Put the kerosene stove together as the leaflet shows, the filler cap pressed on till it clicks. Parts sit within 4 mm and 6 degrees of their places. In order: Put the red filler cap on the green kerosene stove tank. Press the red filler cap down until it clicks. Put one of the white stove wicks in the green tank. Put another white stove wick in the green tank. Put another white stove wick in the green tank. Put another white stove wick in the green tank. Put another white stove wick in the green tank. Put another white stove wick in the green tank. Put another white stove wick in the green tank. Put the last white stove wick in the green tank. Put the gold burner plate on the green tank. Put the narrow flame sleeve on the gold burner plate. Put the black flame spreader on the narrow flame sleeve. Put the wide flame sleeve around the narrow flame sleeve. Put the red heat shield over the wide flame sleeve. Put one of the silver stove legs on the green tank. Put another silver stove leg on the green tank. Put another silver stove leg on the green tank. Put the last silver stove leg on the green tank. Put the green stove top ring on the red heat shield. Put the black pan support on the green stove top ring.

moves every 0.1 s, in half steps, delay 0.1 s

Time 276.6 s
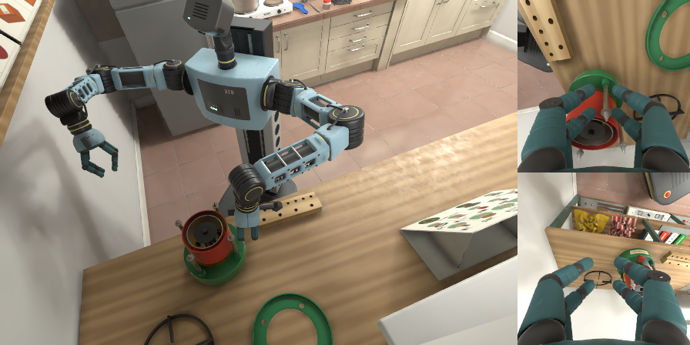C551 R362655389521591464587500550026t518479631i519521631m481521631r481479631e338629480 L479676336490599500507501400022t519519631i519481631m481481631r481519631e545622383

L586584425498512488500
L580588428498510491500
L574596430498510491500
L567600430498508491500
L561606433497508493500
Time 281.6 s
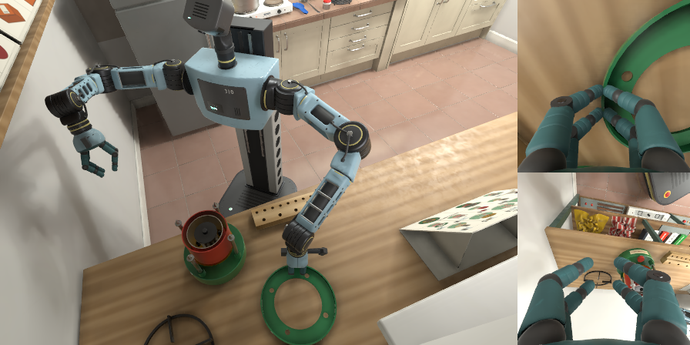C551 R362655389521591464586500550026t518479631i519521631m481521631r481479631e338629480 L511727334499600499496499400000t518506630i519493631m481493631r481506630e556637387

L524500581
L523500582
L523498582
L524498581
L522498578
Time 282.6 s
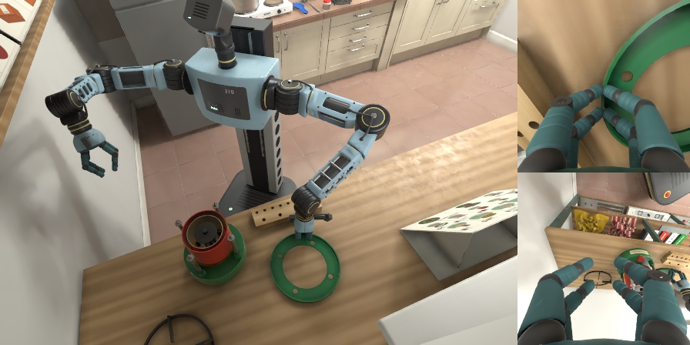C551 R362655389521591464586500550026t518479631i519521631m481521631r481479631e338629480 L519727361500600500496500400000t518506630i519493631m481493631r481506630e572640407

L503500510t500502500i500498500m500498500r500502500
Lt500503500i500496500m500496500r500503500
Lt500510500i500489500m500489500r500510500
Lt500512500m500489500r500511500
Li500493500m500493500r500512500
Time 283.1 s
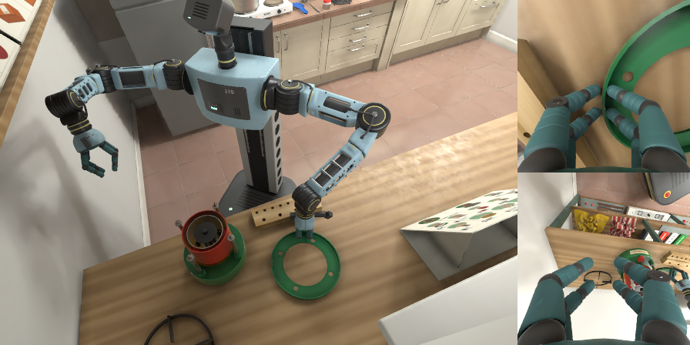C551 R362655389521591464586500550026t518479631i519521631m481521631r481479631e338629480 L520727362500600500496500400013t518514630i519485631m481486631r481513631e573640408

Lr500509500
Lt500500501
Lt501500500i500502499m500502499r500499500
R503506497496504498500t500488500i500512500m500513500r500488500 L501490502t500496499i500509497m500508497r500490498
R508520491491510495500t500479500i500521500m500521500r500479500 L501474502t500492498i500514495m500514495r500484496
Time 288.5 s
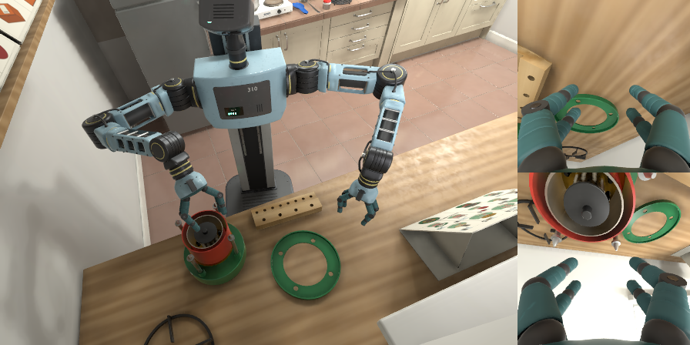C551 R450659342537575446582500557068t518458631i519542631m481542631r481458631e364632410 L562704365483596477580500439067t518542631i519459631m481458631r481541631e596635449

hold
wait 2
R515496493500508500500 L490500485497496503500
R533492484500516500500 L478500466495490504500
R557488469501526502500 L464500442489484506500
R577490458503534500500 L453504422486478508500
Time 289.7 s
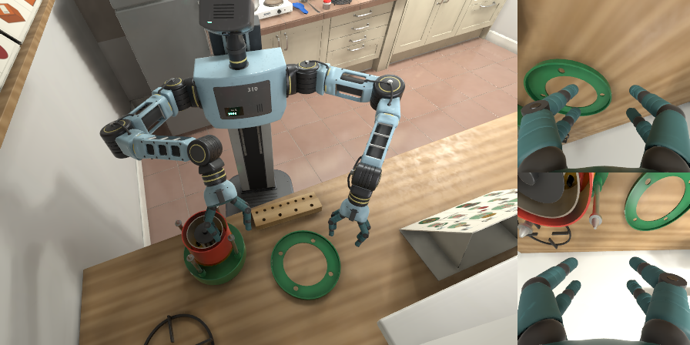C551 R471661331516579441597500526068t518458631i519542631m481542631r481458631e395629392 L549707342483590461591500460067t518542631i519458631m481458631r481542631e587637430

R590594484514542502500e642526478 L448546416473464509500
R577608494514538502500e628534489 L458544439477470506500
R565618501516534500500 L470538457483476504500
R555626507516528500500 L481526477488486502500
R547630514517524499500 L488512489493492501500
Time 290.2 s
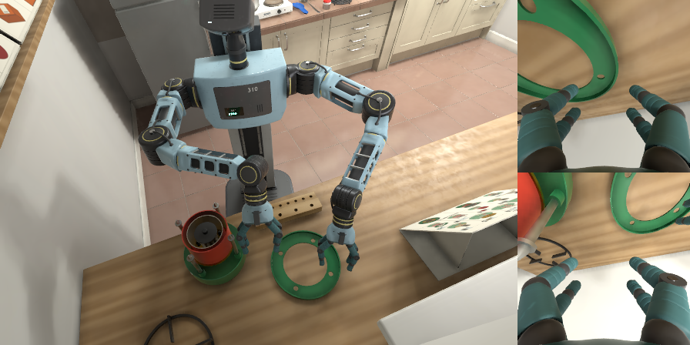C551 R486678328500585447600500501068t518458631i519542631m481542631r481458631e416633389 L541715328488584447598500479067t518542631i519458631m481458631r481542631e580641421

R538632518517520499500
R532632520516518497500
R523622522515514496500
R518608522513510497500
R512586518510508497500
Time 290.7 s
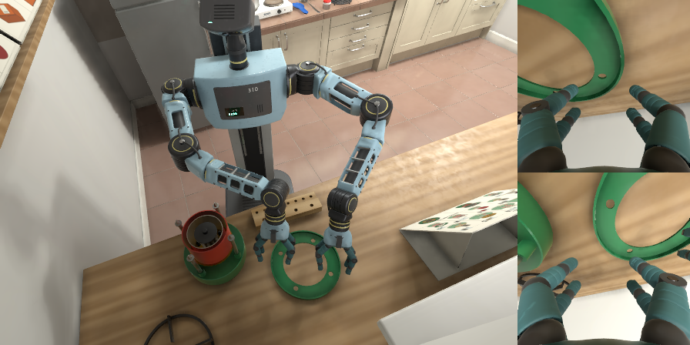C551 R494706331494591459599500485068t518458631i519542631m481542631r481458631e432647392 L540716326490582444598500483067t518542631i519458631m481458631r481542631e578642420

R508566517509506498500
R503540510 L500498503
R501520507
hold
hold
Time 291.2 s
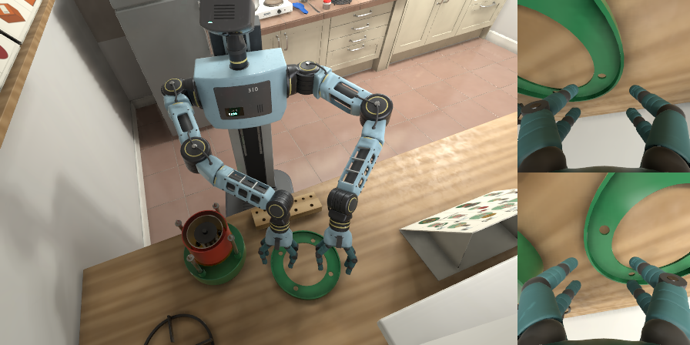C551 R496717333493593463598500482068t518458631i519542631m481542631r481458631e436651395 L540716326490582444598500483067t518542631i519458631m481458631r481542631e579642420

hold
R497518503 L497510503
R495536504499498498500 L497522503
R495548504 L497536503
R495546504 L497540503
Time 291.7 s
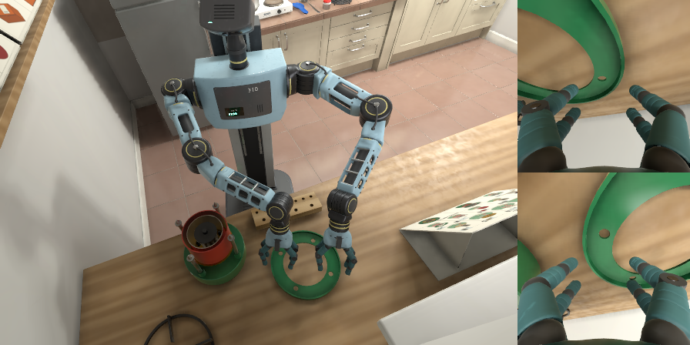C551 R496722333494593463599500483068t518458631i519542631m481542631r481458631e437653395 L540719326490582444598500483067t518542631i519458631m481458631r481542631e578643420

R497532503 L497538503
Rt500506500i500494500m500494500r500506500 L498528501t500494500i500505500m500506500r500494500
Rt500503500i500497500m500497500r500504500 L497518503t500499500i500501500m500502500r500498500
Rt500510499i500484498m500484498r500516498 L498510501t500493499i500511499m500512499r500488499
Rt500505500i500495500m500495500r500505500 Lt500495500i500504500m500505500r500495500
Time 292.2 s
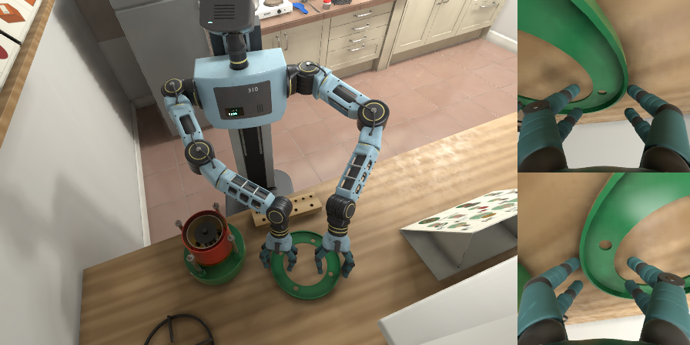C551 R496726333494593463599500483061t518462631i519538631m481538631r481462631e438655396 L540725326490582444598500483062t518539631i519461631m481461631r481539631e577646419

Rt500505500i500495500m500495500r500505500 Lt500495500i500505500m500505500r500495500
Rt500506500i500492499m500492499r500508499 Lt500499500
Rt500515497i500478495m500478495r500521495 Lt500490499i500516498m500515498r500485498
Rt500521495i500470490m500470490r500530490 Lt500481496i500530492m500528492r500472492
Rt500502501i500506502m500506502r500494502 L497500503t500475493i500535487m500533487r500467487
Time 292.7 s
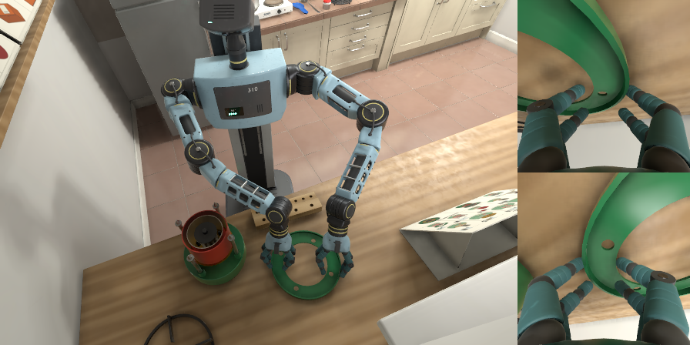C551 R495726333494593463599500483033t518470630i519519628m481519629r481481628e437655396 L540725326490582444598500483046t518534631i519472631m481474630r481525630e576646419

Ri500514503 Lt500482496i500518494m500517494r500483494
Ri500516503m500519505r500481505 Lt500483497i500508498m500502501r500498501
Ri500508501 Lt500491500i500499502m500489506r500511506
Rt500505500i500502500 Lt500498501i500490503m500481507r500519507
R500492503t500506499 L493490503r500517505
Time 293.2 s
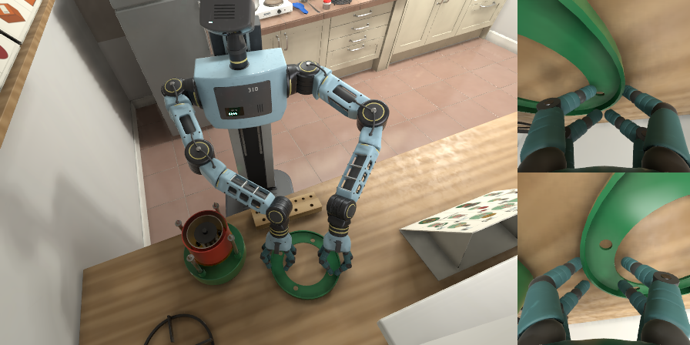C551 R495726333494593463599500483049t518466632i519531631m481529631r481471631e437655396 L541725326490582444598500483032t518530631i519482629m481485629r481515629e577646419

R500476503t500507499i500499500 L493476501
R496454498t500508499 L492454499e503474500
R491434495 L485432494t500497499i500495500m500494500r500506500
R481418489t500507499 L477416490
R473408483t501507499 L467408485
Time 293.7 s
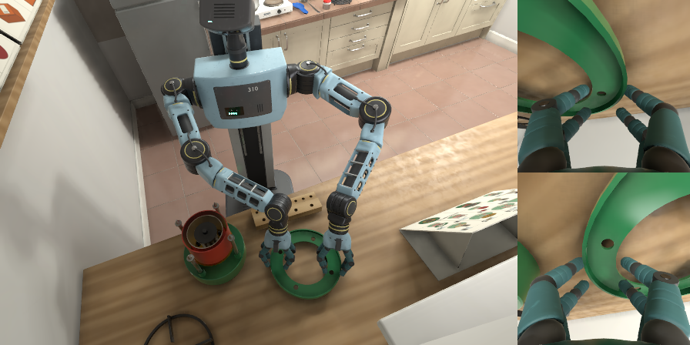C551 R495719333494593463599500483046t518468632i519530631m481530631r481470631e435653395 L540719325490582444598500483045t518534632i519472631m481473631r481527631e577643419

R468402480t501507499 L462402479t500494499
R466400476500498500500 L458398477500498500500
R463398473 L457396476t500493499
R463398473t499507498 L456396477t500492499
R462398472500498500500 L454396475
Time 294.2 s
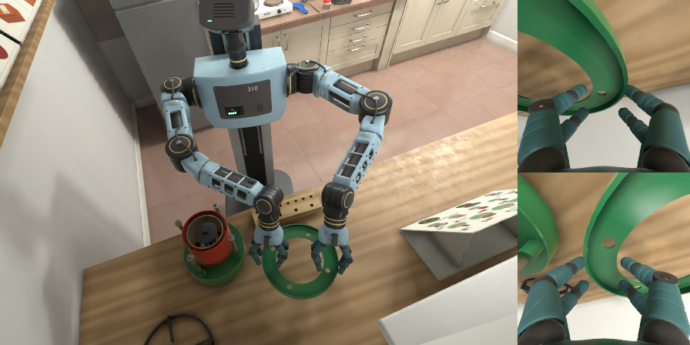C551 R488701328494593463599500484045t519469631i519530631m481530631r481470631e428644391 L534700321491582444599500484047t518533631i519470631m481470631r481530631e576637417

R459400474 L453398476500498500500t501491499e463460473
R457400476 L448400477e460456476
R451402478502498499500 L444400481t500491499
R445406483 L435404486498498501500t500491499
R437410486500498500500 L428408491t500490498
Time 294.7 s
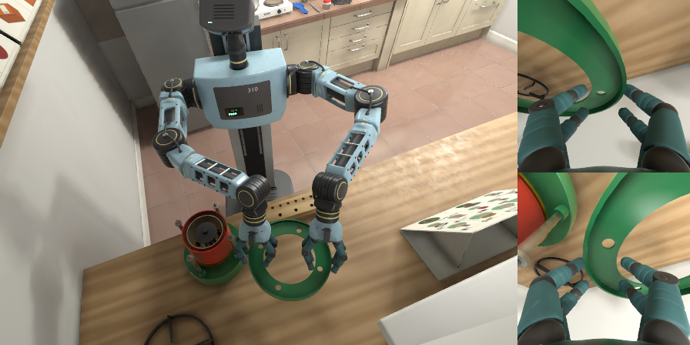C551 R478680322495593463599500486045t518469631i519530631m481530631r481470631e421634389 L524680316491582444599500485046t519532631i519470631m481470631r481530631e568627412

R430420492499498498500t500508499 L421418497498496501500t500490498
R423430500499498498500 L414430505
R415446509499498498500 L408446513t499490498
R411462518500498500500t500509499 L402460522499498498500
R408478526 L399476530500498500500
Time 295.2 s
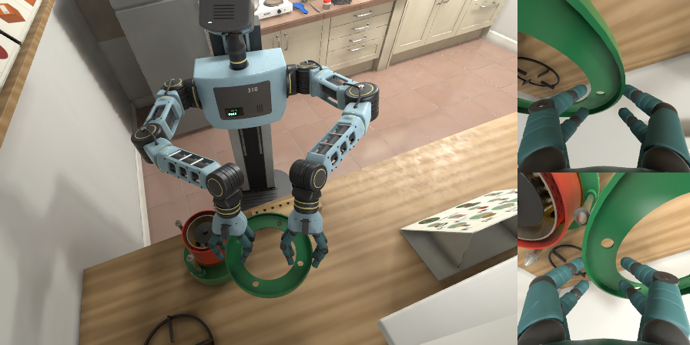C551 R463668321495592462599500487046t518469631i519530631m481530631r481470631e406629390 L509668316493582443599500487044t519530631i519470631m481470631r481530631e559622409

R405490533502496499500t500510499 L396488540500496500500
R403498539 L393496545t500491499
R403502542500496500500 L394498550498496501500
R404502544t500510498 L393502553
R406502545501496502500 L395502554498496501500
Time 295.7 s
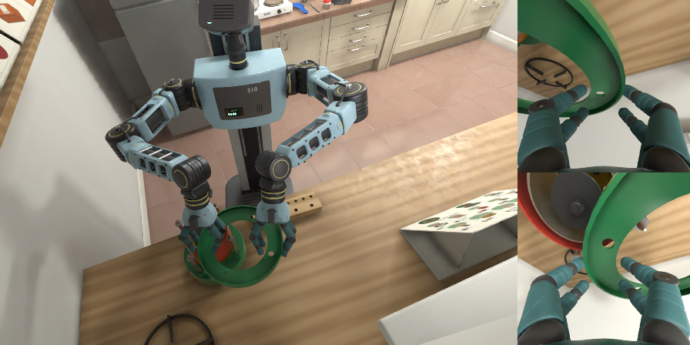C551 R445667327496592462599500490045t518469632i519530631m481530631r481470631e389630393 L491667323494582443599499489045t518531631i519470631m481470631r481530631e552619406

R407504547503496500500 L397504557501496502500t500490498e439486488
R408504548503496500500t500510498 L398504559501496502500
R412504548502496499500 L403504558501496502500
R421504546502496499500 L410502554498496501500
R433504538502496499500t501511498 L424502549498496501500
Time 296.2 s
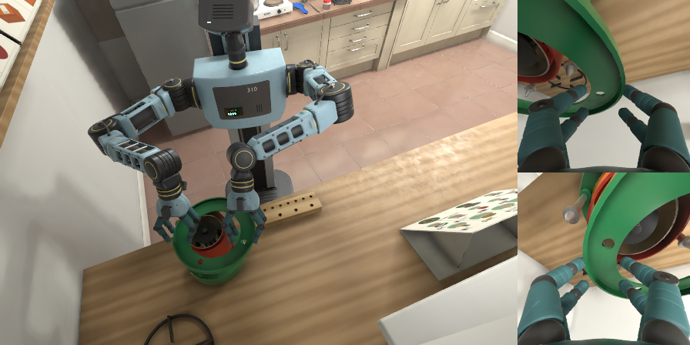C551 R425669336498592462600500493045t518469631i519530631m481530631r481470631e368633405 L471668334496582443600499492045t518531631i519470631m481470631r481530631e539617404

R450502533 L437500540498496501500t500489498
R466500525 L455500531
R484498515500498500500t500511497
R496498508
Rt499511497
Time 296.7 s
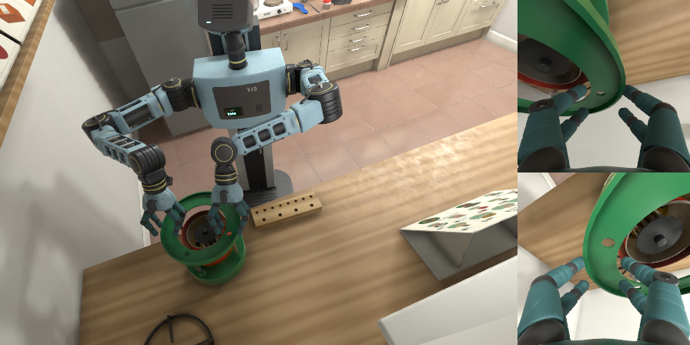C551 R417669341498592462600500495044t519470631i519530631m481530631r481470631e362634411 L463669339498582442600499494044t518531631i519470631m481470631r481530631e534616403

hold
Rt499510498
hold
hold
R508502504504502499500 L497502503504502502500
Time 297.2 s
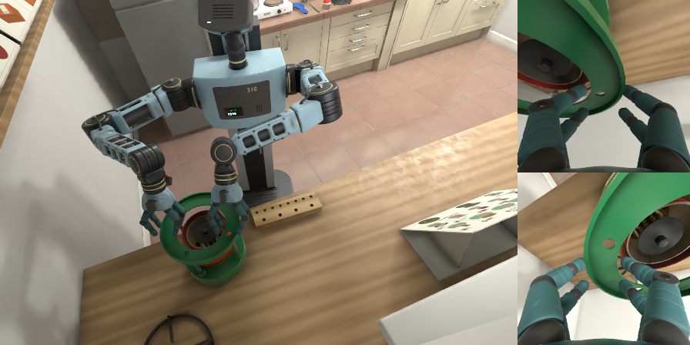C551 R417669341498593462600500495044t518470631i519530631m481530631r481470631e362634411 L463669339498582442600499494044t518531631i519470631m481470631r481530631e534616403

R509508505507504499500 L497506503507502502500
R509514505 L497512503507502502500
R509514505t500510499 L497514503t500488497
R508516504 L495514504
R507516505e502498499 L495516504
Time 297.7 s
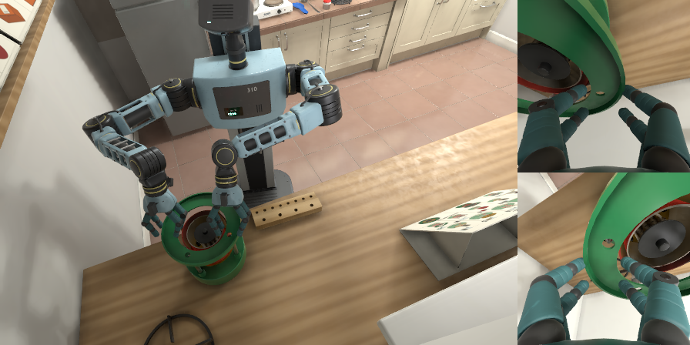C551 R417672341498594465600500494045t518469631i519530631m481530631r481470631e362634411 L463671339497584445600499493044t518530631i519470631m481470631r481530631e534617403

R507520505 L495518504500500500500t500489498
R508520504t501511498 L495520504
R508516504 L497514505
R507508502t500512498 L497508505
hold
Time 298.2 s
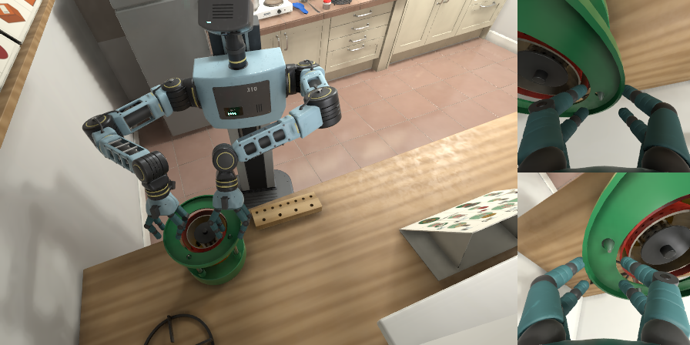C551 R417676341497594465600500494045t519469631i519530631m481530631r481470631e362635411 L463675339497584446600499493044t519530631i519470631m481470631r481530631e533619402

Rt500512497
hold
L495498504
Rt500499499i500512500m500512500r500488500 Lt500502500i500488500m500488500r500512500
Rt500495500i500513500m500513500r500487500 Lt500506500i500487500m500487500r500513500
Rt500493500r500489500 Lt500507500
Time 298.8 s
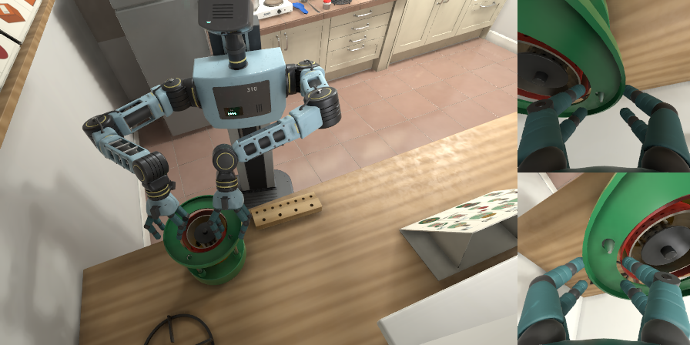C551 R417676341498594465600500494052t519468631i519535631m481535632r481465631e362635411 L463675339497584446600499493052t519533631i519465631m481465631r481535631e533619402

Rt500493500 Lt500506500
Rt500494500 Lt500506500
Rt500495500 Lt500505500
Rm500501500
Lt500502500
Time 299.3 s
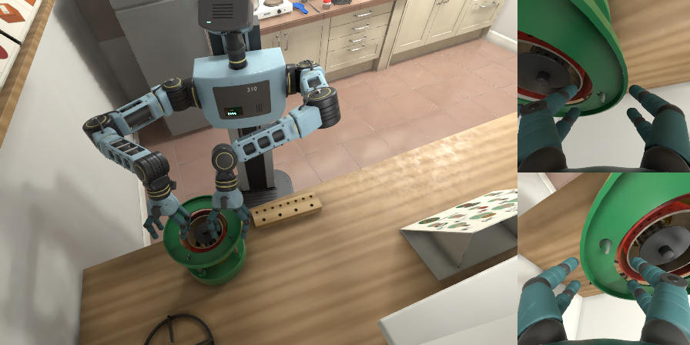C551 R418676341498594465600500493069t519458631i519543631m481542631r481457631e362635411 L462675339497584446600499493069t519542631i519457631m481457631r481542631e533619402

R501490502 L503488503
R501476502 L503472503
R503458503 L503450503
R503446503 L504434502
R503436503 L508422504500504500500
R503430503 L515418509503508500500
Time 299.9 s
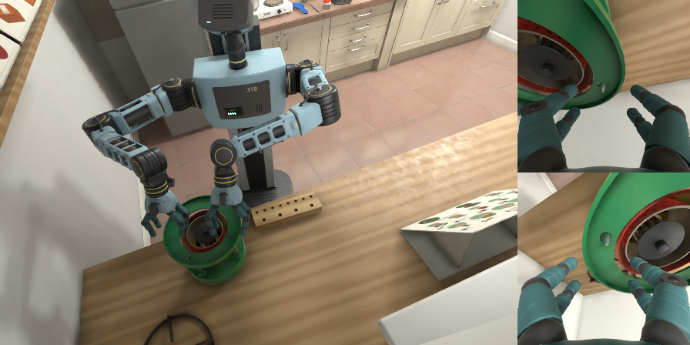C551 R418670341498594465600500493069t519458631i519543631m481543631r481457631e363633410 L463668339497584446600499493069t519543631i519457631m481457631r481542631e533616403

R501430502t500512500i500488500m500489500r500512500 L525426516504516499500
R501438502 L536448522507524499500
R501454502t500512500i500488500m500489500r500512500 L551478528510532500500
Rt500512500i500488500m500488500r500512500 L560508533512538498500
Rt500512500i500488500m500488500r500512500 L574530543513544497500
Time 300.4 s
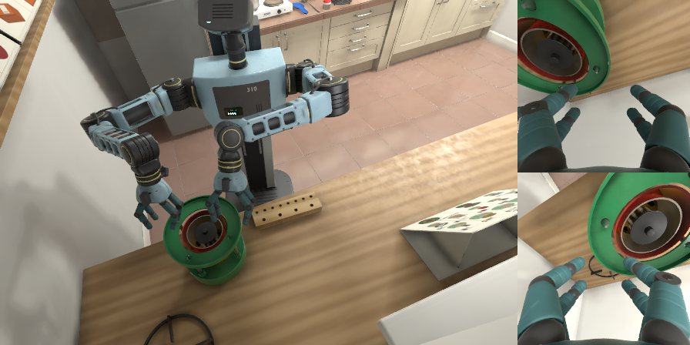C551 R417659341498594465600500493047t519469631i519532631m481533631r481468631e364630409 L467657342491586449598499482070t519543631i519457631m481457631r481542631e540613405

R503496503500500500500t500501500i500498500m500497500r500502500 L588540555516552495500e609528527
Rt500507498i500488497m500488497r500512497 L604538568518556493500e619532540
Rt500503500i500495500m500495500r500504500 L616532576518560491500e622532553
Rt500507498i500489497m500489497r500511497 L622524581518562491500e616532561
Rt500500501i500500501m500500501r500500501 L625520584517562489500
